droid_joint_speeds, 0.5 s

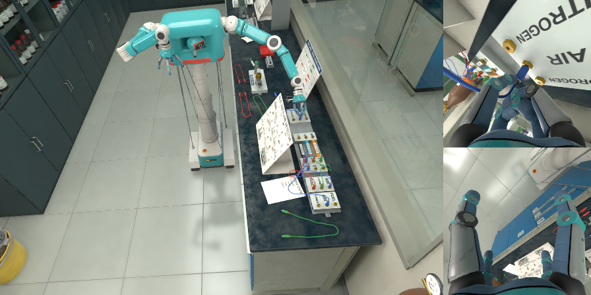R joints 86 40 -46 102 99 -115 -8, 401 -120 1290, 0 0 -100, 0 100 0, 126, tips 0 -73 123, 72 0 123, 0 72 123, -72 0 123. L joints 44 69 -93 44 13 17 96, 527 682 926, 71 6 -71, -70 -8 -71, 0, tips 0 -17 96, 9 0 125, 0 16 68, -7 0 123. Torso joints 615. Base. Camera 1940 223 2226, -67 -4 -74, 3 100 -8

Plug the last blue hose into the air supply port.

[0.00, 0.00, 0.00, 0.00, 0.00, 0.00, 0.00, 0.00, 0.000, 0.000, 0.000, 0.000, 0.000, 0.000, 0.000, 0.000, 0.000, 0.000, 0.000, 0.000, 0.00, 0.00, 0.00, 0.00, 0.00, 0.00, 0.00, 1.00, 0.000, 0.000, 0.000, 0.029, 0.000, 0.004, 0.000, 0.000, 0.000, -0.029, 0.000, 0.005, 0.000, 0.000, 0.000, 0.000]
